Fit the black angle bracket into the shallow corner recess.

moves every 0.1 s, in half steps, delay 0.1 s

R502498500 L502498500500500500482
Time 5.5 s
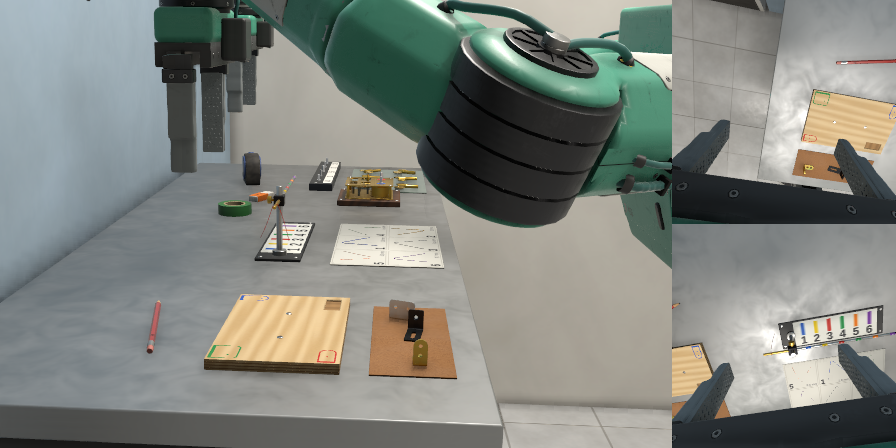C513 R466530567500600500505500600110e531514622 L471531442501600500506500600110e530514381

L511502507e500498500
L526510521500502500469e505490495
L544518536e507478493
L558526550500504500482e511468489
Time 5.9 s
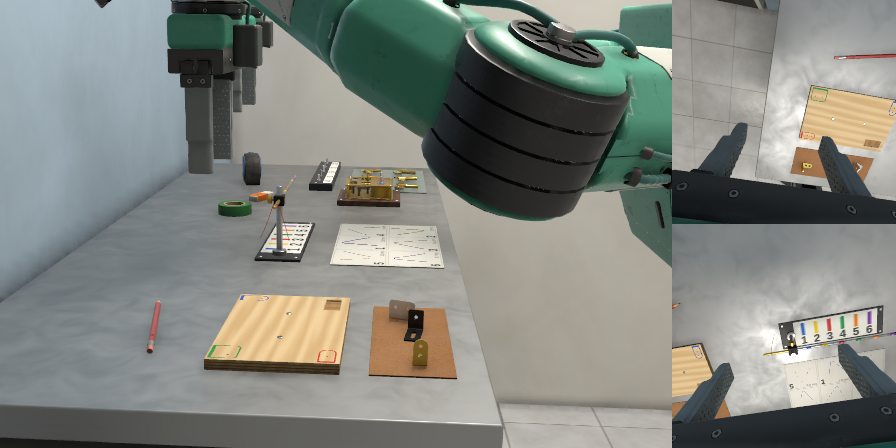C513 R466530567500600500505500600110e531514622 L477534447500600500507500600064e531512379

L565532557e511456493
L569534559500504500483e506468497
L567532559
L567534557502504500482
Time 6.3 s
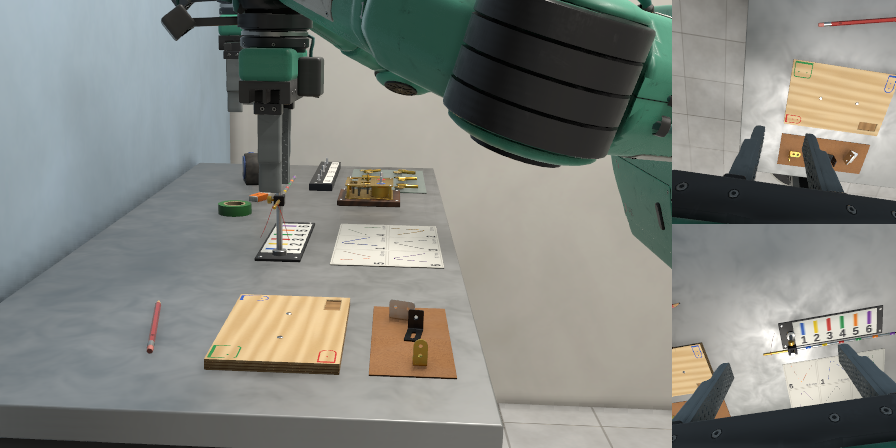C513 R466530567500600500505500600110e531514622 L490541459500600499510501600040e532505379

L567534557502504500500
L567534557500504500500
L567536559500504500500
L567538557500504498500
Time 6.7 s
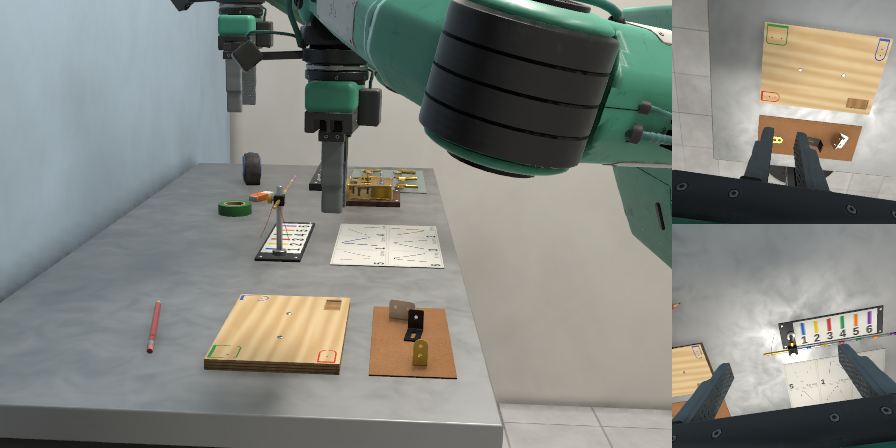C513 R466530567500600500505500600110e531514622 L506550474500600499513501599022e528508383

L564542554500504498500e476508533
L562546554502504500500e475512539
L558546550502504500500
L553548543500504500500
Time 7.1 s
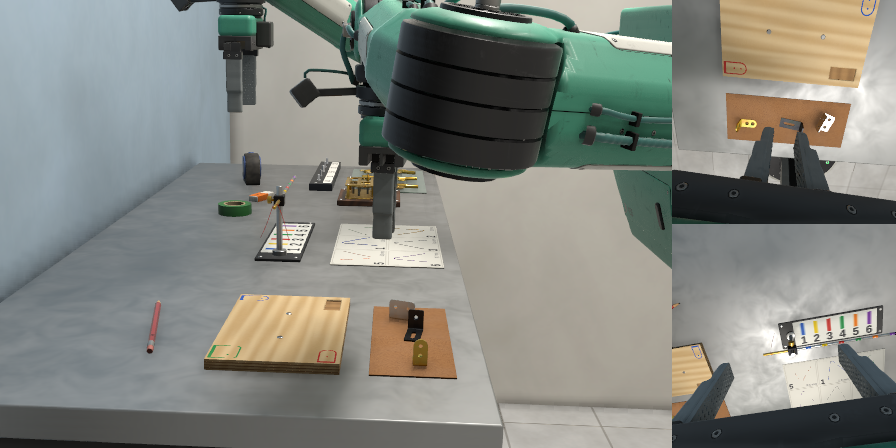C513 R466530568500600500505500600110e531514622 L519561485500600500516500599022e522511392

L540542533500504500500
L531536524
L518522514
hold
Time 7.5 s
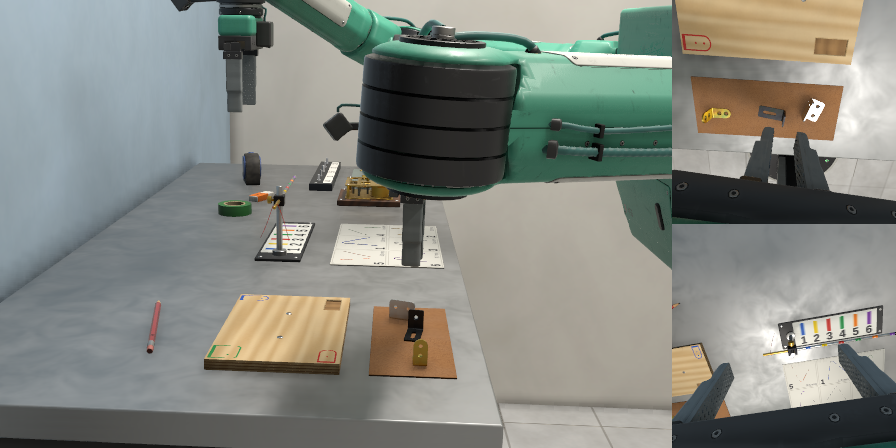C513 R466530568500600500505500600110e531514622 L524568490500600499517501598022e519515398

L502500500
hold
L502498498
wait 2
L504496499
hold
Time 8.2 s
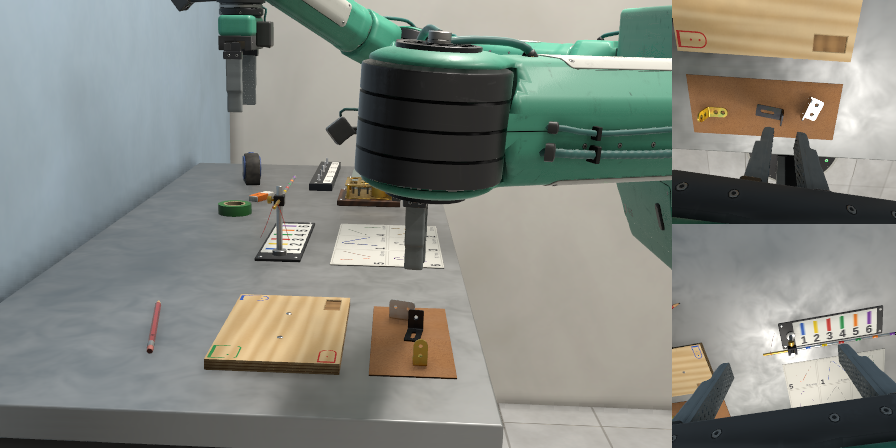C513 R466530568500600500505500600110e531514622 L524568490500600500517500598022e519515398

hold
L502502500500500500496
L502520498500502500500
L502542496500504500500
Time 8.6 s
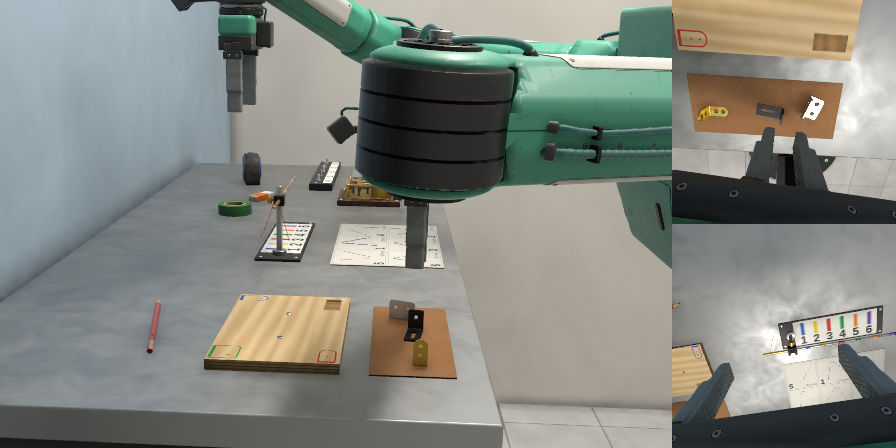C513 R466530568500600499505501600110e531514622 L525569490500600500518500598018e519516398

L502556496500504500500
L502560496500504500500
L502550496
L502534498500500500496
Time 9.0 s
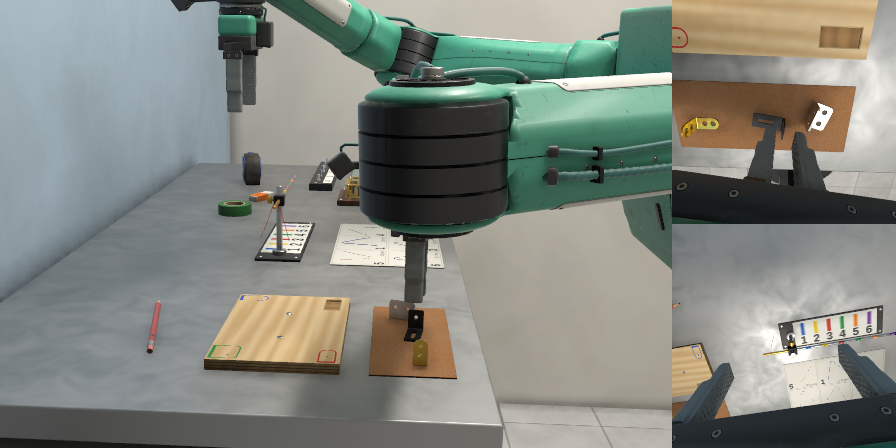C513 R466530567500600500505500600110e531514622 L525582489500600500521500598018e519524397

L502518500
L502508500
hold
hold
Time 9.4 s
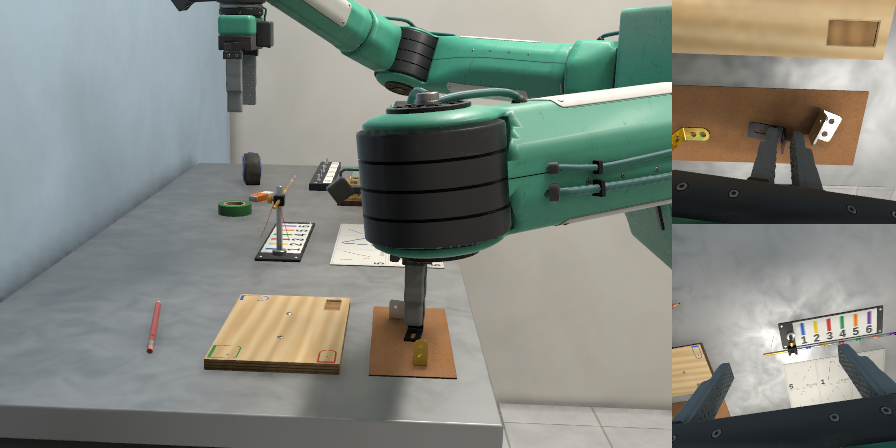C513 R466530568500600500505500600110e531514622 L525585489500600500520500598014e519526397

L502498500502500500486
hold
hold
hold
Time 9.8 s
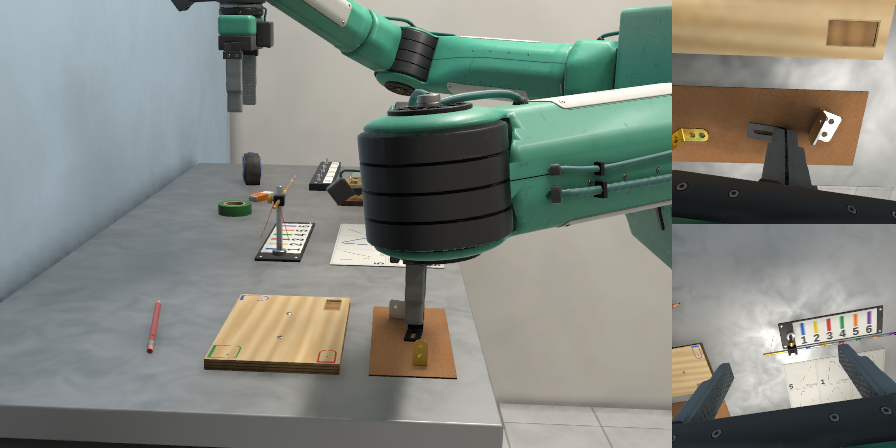C513 R466530568500600500505500600110e531514622 L525585490500600500520500598001e520526397

L502476498e500482502
L500452500e498466502
L486432512500494502500
L470428526498488500500
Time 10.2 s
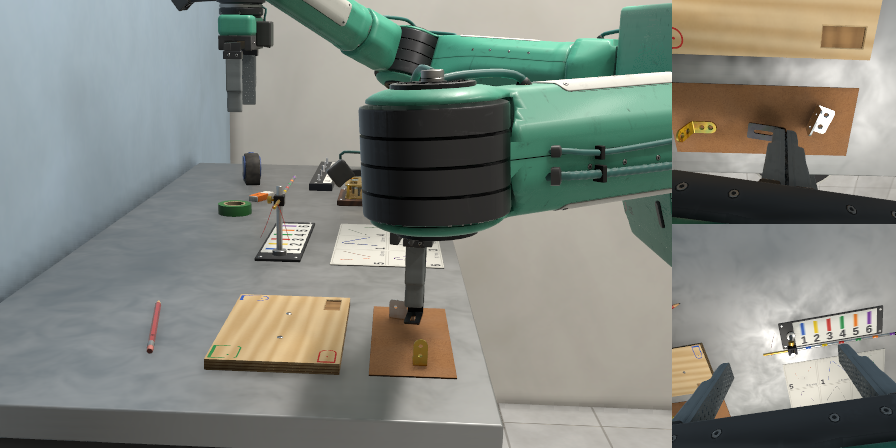C513 R466530567500600500505500600110e531514622 L523576490500600500519500598001e519520398

L448452544498486500500
L430486558500486500500
L428500561500488500500
L434502556500490502500
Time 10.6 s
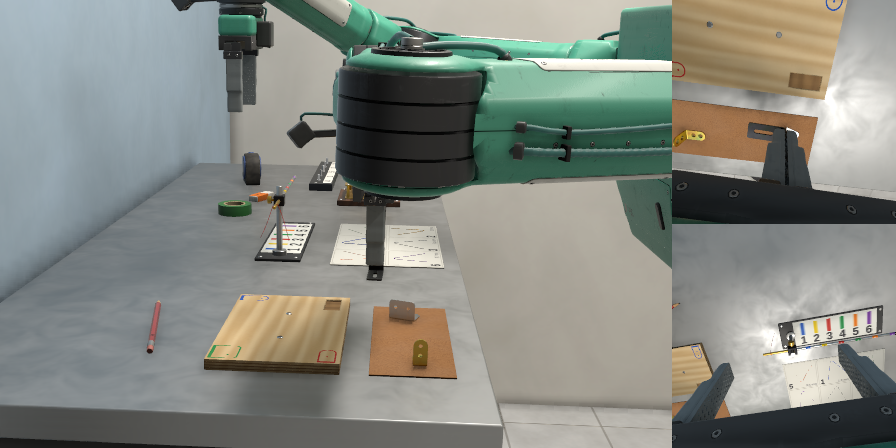C513 R465530568500600500505500600110e531514622 L507570503501600499507501600001e514517409

L448502544500490502500
L464500530502492502500
L482500514
L496500503
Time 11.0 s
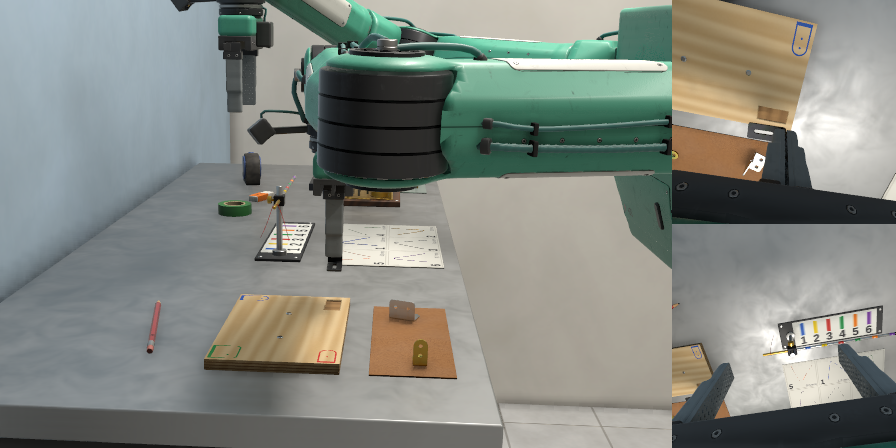C513 R466530568500600499505501600110e531514622 L500570509500600500503500600001e511517417

hold
hold
L506518499495504493500
L508536497492506487500e496516520
L504542497490502485500e495516522
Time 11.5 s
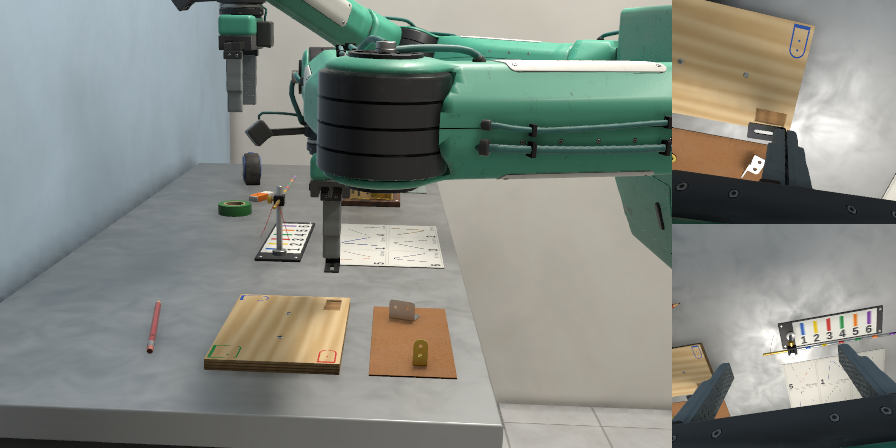C513 R466530568500600500505500600110e531514622 L501573509504600497505503600001e511519419

L502536498492500487500
L502528498495500491500
L502520498
L502514498
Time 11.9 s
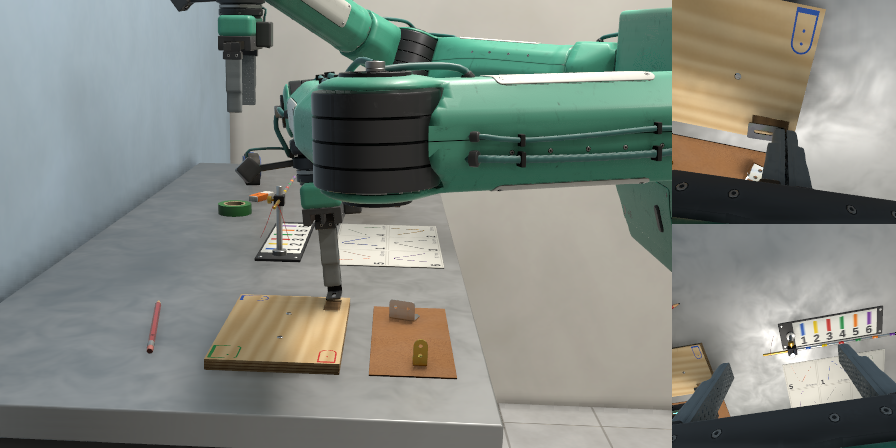C513 R466530568500600499505501600110e531514622 L501581509512599492506507600001e510522421

L502508498
L500504500
L498502504
L495502505
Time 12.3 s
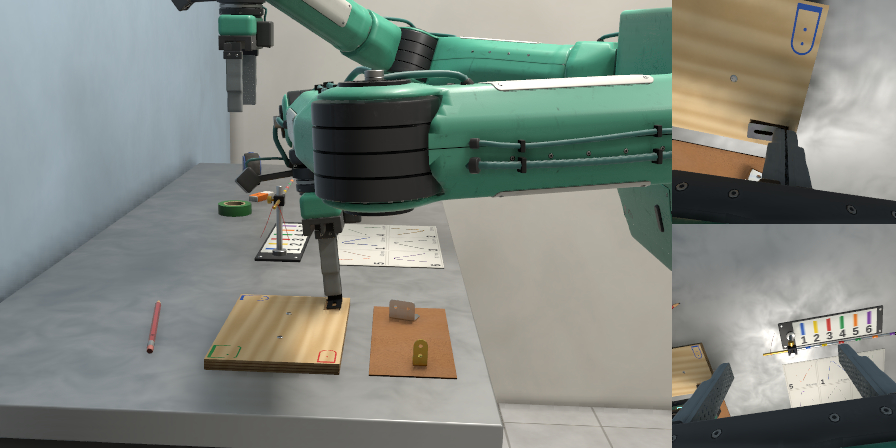C513 R466530568500600499505501600110e531514622 L501583509512599492506507600001e510523422

L495500505502500502500
L498502504507500511500
L500502502510502517500
L500504500512502516500
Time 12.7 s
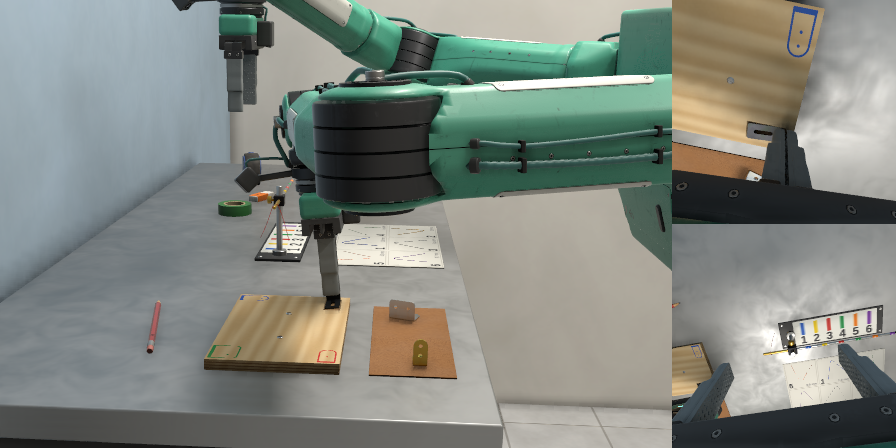C513 R466530567500600500505500600110e531514622 L500583510508600494506505600001e511523420

L500504498511500511500
L502504496507500507500
hold
L502504498502500500500
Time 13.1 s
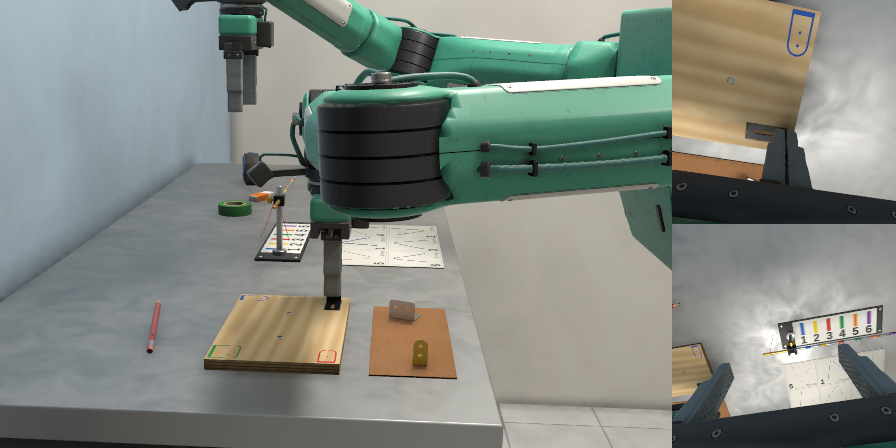C513 R466530568500600499505501600110e531514622 L501583509500600500506500600001e511523417

hold
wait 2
L502498498
hold
hold
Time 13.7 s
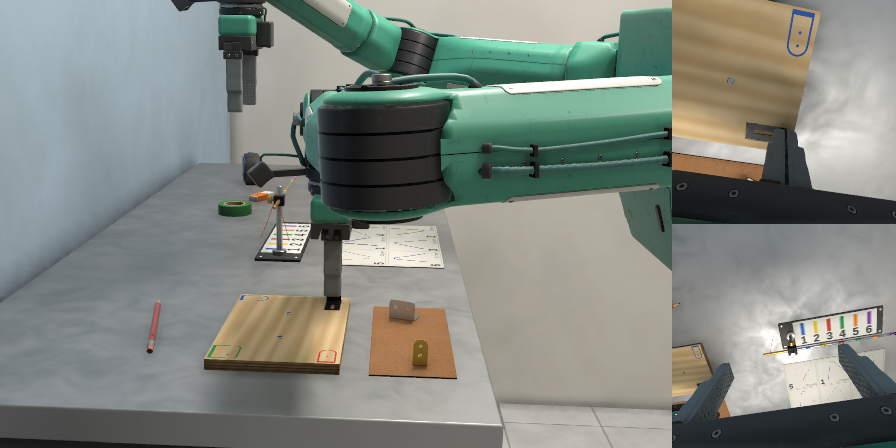C513 R466530568500600499505501600110e531514622 L501583509500600501506499600001e512524416

hold
L502498500500500500515
hold
hold
hold
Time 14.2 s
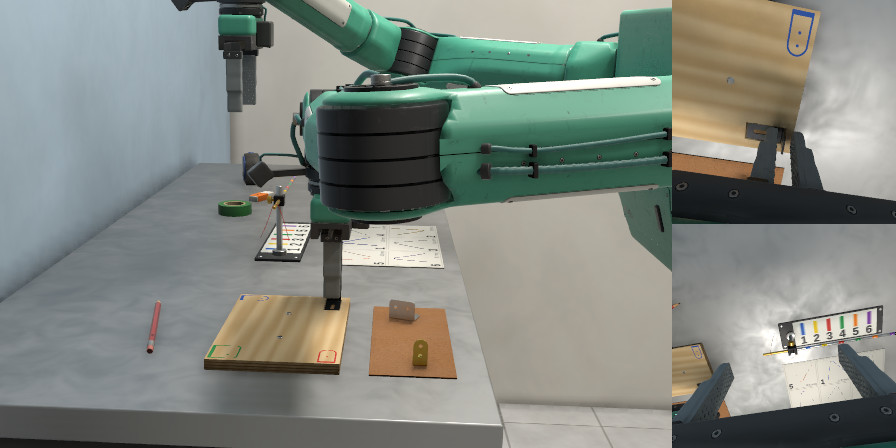C513 R466530568500600499505501600110e531514622 L501583509500600501506499600016e512524417

L502492498500500500524
L502474496
L502450496502500502523
L502424498
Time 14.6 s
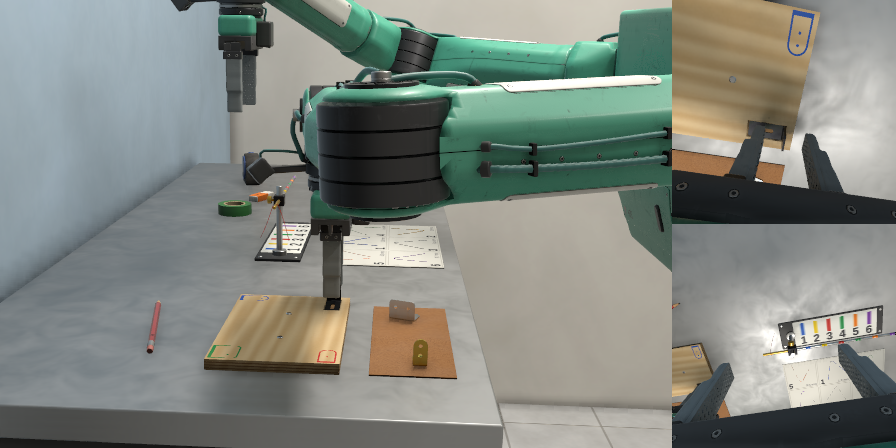C513 R466530568500600499505501600110e531514622 L501577509500600501506499600060e512521416

L502410500500500500500
L502412500
L502428500e501458504
L502454498
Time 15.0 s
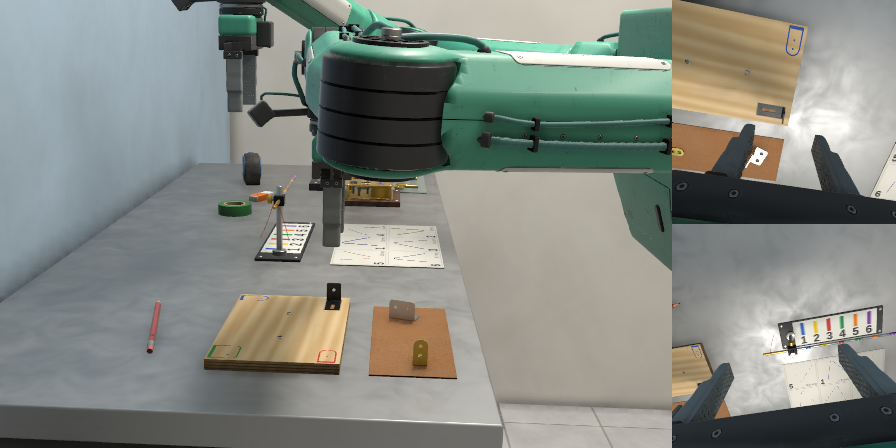C513 R466530568500600499505501600110e531515622 L501561509500600501506499600060e512511416

L502474498
hold
hold
hold
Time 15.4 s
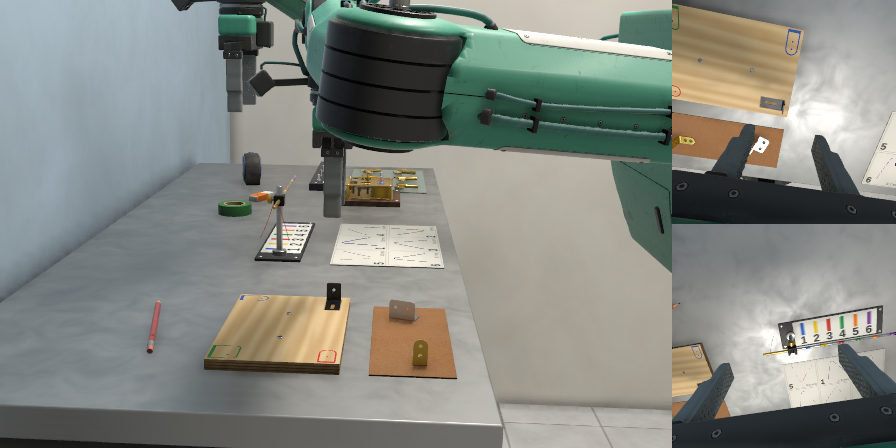C513 R466530568500600499505501600110e531515622 L501556509500600501506499600060e512509416

hold
hold
hold
hold
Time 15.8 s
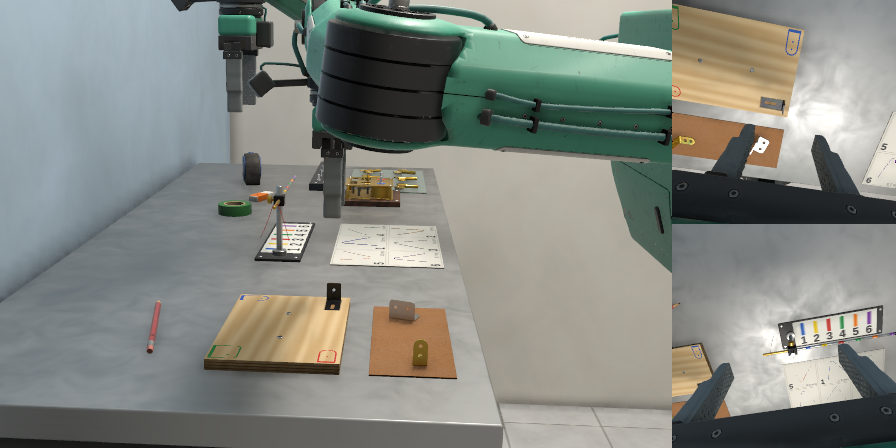C513 R466530568500600499505501600110e531515622 L501556509500600501506499600060e512509416

hold
hold
hold
hold
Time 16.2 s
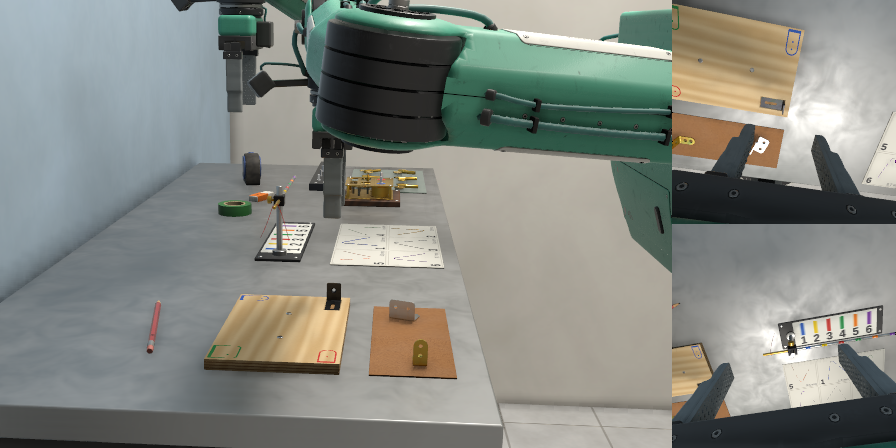C513 R466530568500600499505501600110e531515622 L501556509500600501506499600060e512509416

done
